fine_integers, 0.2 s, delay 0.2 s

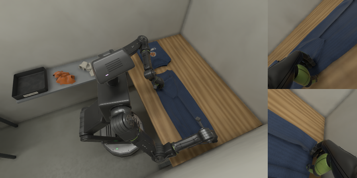R 585 -313 42, -6 -1 -100, 100 6 -6, 29, tips 15 25 124, 21 68 125, 4 69 125, -12 68 121, -28 70 109. L 365 134 48, -8 0 -100, -99 -7 8, 29, tips 15 -25 125, 21 -68 125, 4 -69 126, -13 -69 122, -27 -71 110. Base. Camera 67 -461 1042, 8 53 -84, 99 -17 -1
58476,-31276,4247,-21270,-22558,721,2862,1494,2486,12431,2094,6828,12531,389,6868,12532,-1235,6839,12133,-2801,7029,10917,36508,13360,4761,22514,-21066,-914,2856,1518,-2500,12452,2116,-6823,12511,379,-6889,12570,-1278,-6853,12164,-2723,-7099,10967,0,0,0

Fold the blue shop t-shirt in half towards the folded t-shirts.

58164,-30799,6774,-21258,-22556,724,2883,1489,2497,12430,2123,6835,12576,401,6869,12532,-1233,6845,12130,-2793,7036,10914,36453,13320,7155,22505,-21065,-924,2836,1515,-2511,12452,2114,-6805,12507,382,-6881,12572,-1275,-6859,12161,-2720,-7116,10967,11,3,0
